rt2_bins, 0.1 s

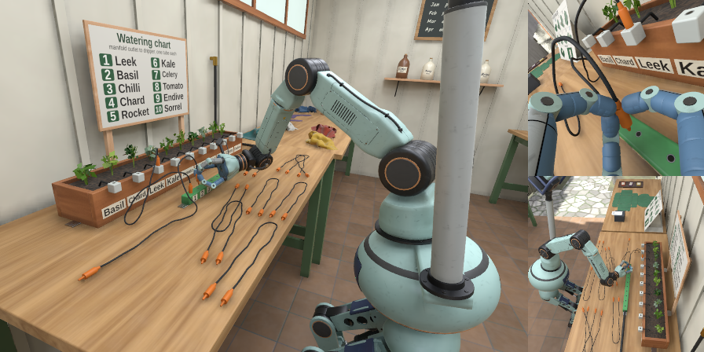R 578 16 80, 57 81 -13, 36 -38 -85, 6, tips 0 -8 130, 11 8 133, -10 -1 131. Base. Camera 60 762 418, 33 -88 -35, -93 -37 6

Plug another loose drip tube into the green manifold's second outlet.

0 129 127 127 125 124 128 255 128 128 128 128 128 128 128 128 128 128 128 128
